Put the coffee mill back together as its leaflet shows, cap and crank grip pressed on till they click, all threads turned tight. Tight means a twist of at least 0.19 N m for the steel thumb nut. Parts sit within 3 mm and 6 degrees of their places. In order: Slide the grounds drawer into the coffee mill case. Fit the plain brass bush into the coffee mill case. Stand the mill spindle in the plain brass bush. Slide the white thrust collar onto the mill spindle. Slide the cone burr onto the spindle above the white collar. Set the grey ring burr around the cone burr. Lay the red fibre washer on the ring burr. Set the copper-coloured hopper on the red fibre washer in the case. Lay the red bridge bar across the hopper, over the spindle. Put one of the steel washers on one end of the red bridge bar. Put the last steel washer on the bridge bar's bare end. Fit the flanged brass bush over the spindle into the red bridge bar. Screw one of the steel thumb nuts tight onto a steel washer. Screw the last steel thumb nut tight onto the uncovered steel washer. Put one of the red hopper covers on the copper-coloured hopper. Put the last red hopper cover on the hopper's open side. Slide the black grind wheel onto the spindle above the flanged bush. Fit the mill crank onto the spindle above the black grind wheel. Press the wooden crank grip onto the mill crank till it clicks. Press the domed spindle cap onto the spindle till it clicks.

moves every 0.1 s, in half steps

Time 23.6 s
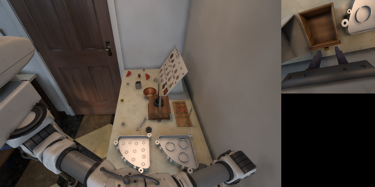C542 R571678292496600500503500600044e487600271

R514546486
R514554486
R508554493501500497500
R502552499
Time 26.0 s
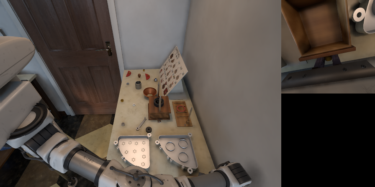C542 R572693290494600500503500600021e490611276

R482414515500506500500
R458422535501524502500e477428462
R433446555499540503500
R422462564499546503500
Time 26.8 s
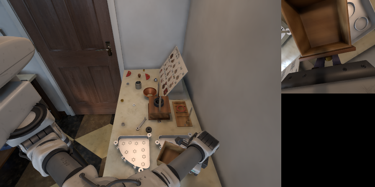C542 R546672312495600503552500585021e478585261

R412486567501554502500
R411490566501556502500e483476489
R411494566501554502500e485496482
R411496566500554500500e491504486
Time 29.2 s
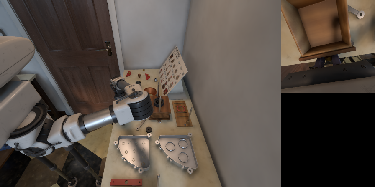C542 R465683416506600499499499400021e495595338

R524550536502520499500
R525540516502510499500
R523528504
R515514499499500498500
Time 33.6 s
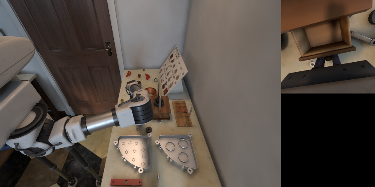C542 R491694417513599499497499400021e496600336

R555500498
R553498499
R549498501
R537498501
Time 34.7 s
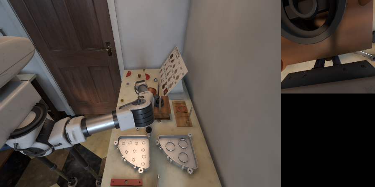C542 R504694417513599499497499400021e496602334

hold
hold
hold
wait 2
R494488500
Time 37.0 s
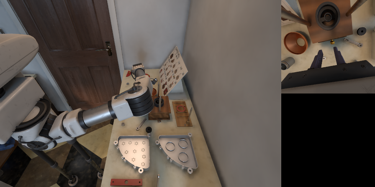C542 R501668424513599499497499400036e495587336

B499526500
B500530500
B500533501
B499536501
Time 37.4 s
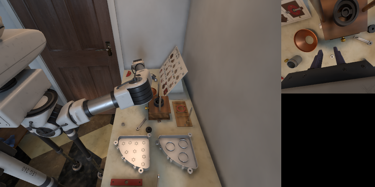C542 R501668438513599499498499400036e495587349

B499538500
B499541500
B499542500
B499543500
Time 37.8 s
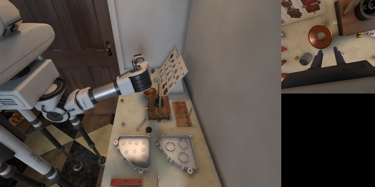C542 R501668456513599499498499400036e495587367

B499543500
B499544501
B499543501
B500542500
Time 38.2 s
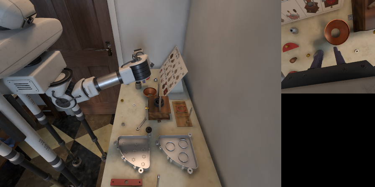C542 R501668475513599499498499400036e496587386

B500540500
B499538500
B499536501
B499533501
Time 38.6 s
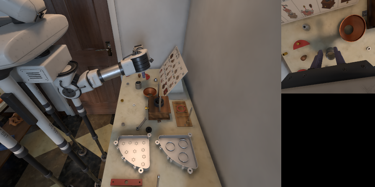C542 R501668489513599499498499400036e496587403

B499529500
B500526500
B500522500
B500517500
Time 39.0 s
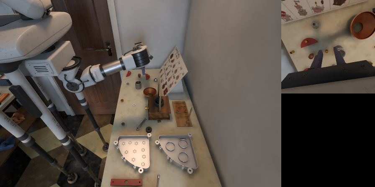C542 R501668502513599499498499400036e496587414

B500513500
B500509500
hold
hold
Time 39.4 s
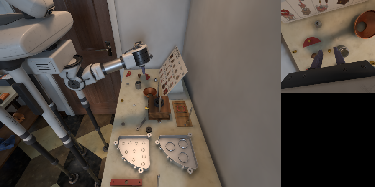C542 R501668505513599499498499400036e496587418

hold
R499506515499498498496
R501514536500494496500
R498524563501490491500
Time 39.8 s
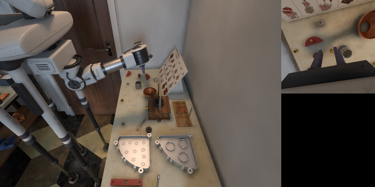C542 R501670510515599500501499400035e496588422

R500532584501488487500
R498538597501486485500
R500540603503484484500
R500540603503484486500
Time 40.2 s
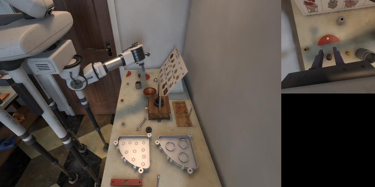C542 R501678531525597502512500401032e490595441

R500538603503484486500
R500538601503484484500
R497536595505486485500
R498528574505490490500
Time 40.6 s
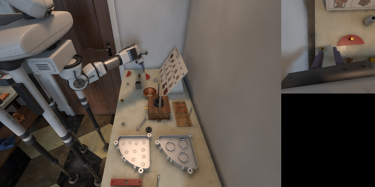C542 R501685552534594507522500402032e479604459

R501516547503492492500
R502506523
R501502508
hold
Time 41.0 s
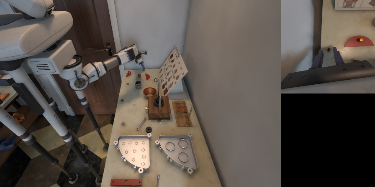C542 R501687556536593509524500403032e475607464

hold
R502516499
R504530499
R502538499
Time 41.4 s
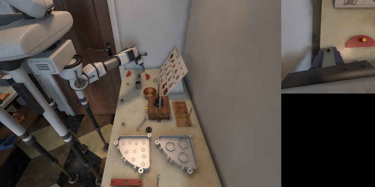C542 R502691556536593509524500403032e474609465

R500532500
R500520500
hold
hold
R498500501500500500468
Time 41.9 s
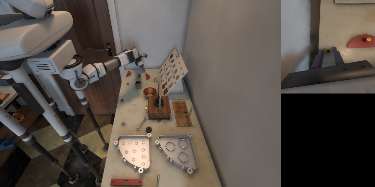C542 R502695556536593509524500403032e474612465

hold
R500500500
hold
hold
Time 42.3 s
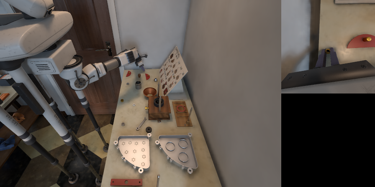C542 R502695556536593509524500403014e474612465

hold
hold
hold
R500482500
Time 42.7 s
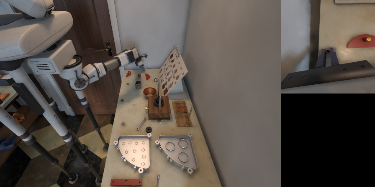C542 R502694556536593509524500403014e474612465

R502464495
R506448472500502500500
R510440443500504500500
R515440420500506500500
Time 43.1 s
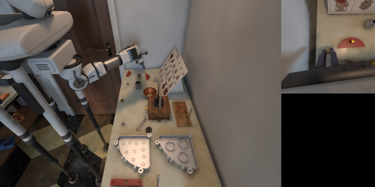C542 R503683548537592509523501403014e480604459

R516448406498506501500
R518454401498506501500
R518454401500506500500
R518452401501506502500
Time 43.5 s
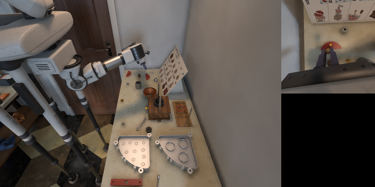C542 R506674530538592508519501402014e490591440

R518452399499506503500e522442411
R518452399498506501500e515446411
R516454402498506501500
R516454402498506501500e513478399
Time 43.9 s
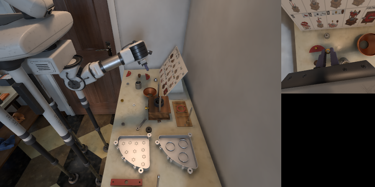C542 R510662506537593506515500401014e494580420

R518452401500506500500e511490393
R518452401500506500500e508502390
R518452401500506500500e498494394
R518454401498506501500e493500396
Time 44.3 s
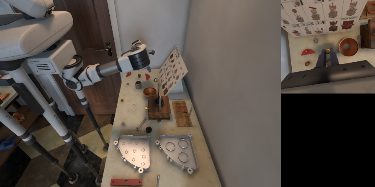C542 R514652484538592504510501401014e495579396

R518454401498506501500e487504398
R519454403e477494400
R519454403500504500500e468482403
R516454402500506500500e462486405
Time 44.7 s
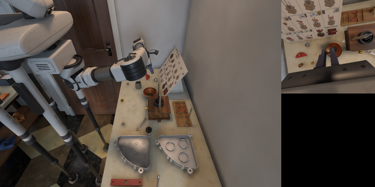C542 R517642463538592503507500400014e490577374

R516454402500506500500e465514406
R518456401498506501500e462520410
R519462399498506501500
R519478397500506500500
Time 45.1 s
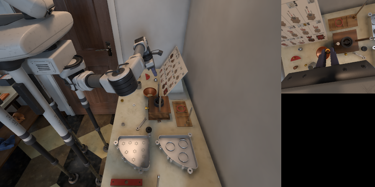C542 R521633441538593501503500400014e481579354

R518498399500506500500
R515532411500506500500
R514564424
R512584440500504500500
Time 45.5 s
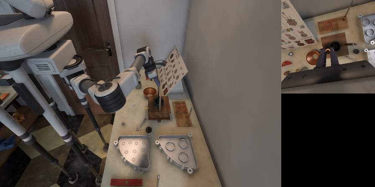C542 R524642422538593500499500400014e470584339

R506590455
R503586473
R502576489
R501560497
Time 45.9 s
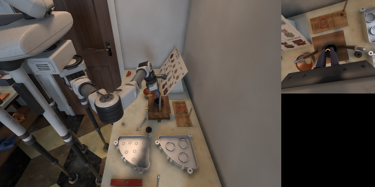C542 R525660417538593500498500400014e468594335

R500544500
R500522500
R500506500
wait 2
R498502501
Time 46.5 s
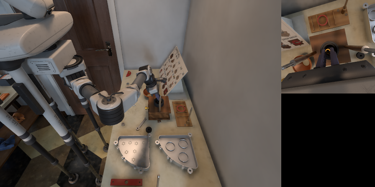C542 R525664417538593500498500400014e469597335

R497506499
R499510498
R499512496
R499510496499502503500
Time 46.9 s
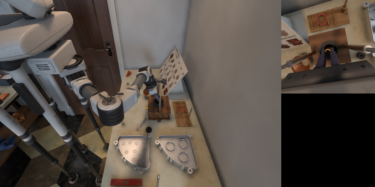C542 R525666416538593500498500400014e469598334

R499510498
R500510500500500500500
R500512500
R500512500
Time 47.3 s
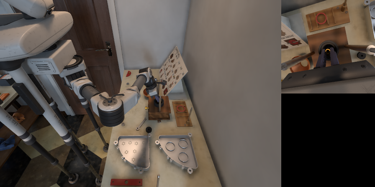C542 R525668416537593499498500400014e469599334

R500500500
hold
hold
hold
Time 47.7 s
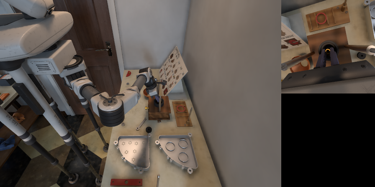C542 R525668416537593499498500400014e469599334

hold
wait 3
R500502500
R500502500500498500500
hold
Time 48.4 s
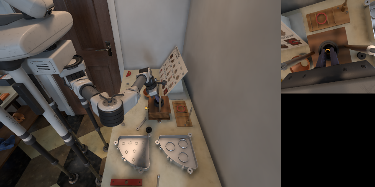C542 R525668416537593500499500400014e469599334

R501504502
R498504501
hold
R497504499
hold
R500506500
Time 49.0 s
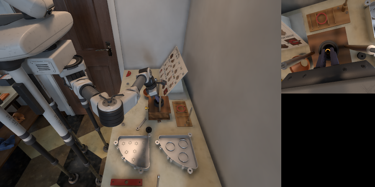C542 R525668416538593500499500400014e469599334

R500510500
R500514500
R500502500500500500500
hold
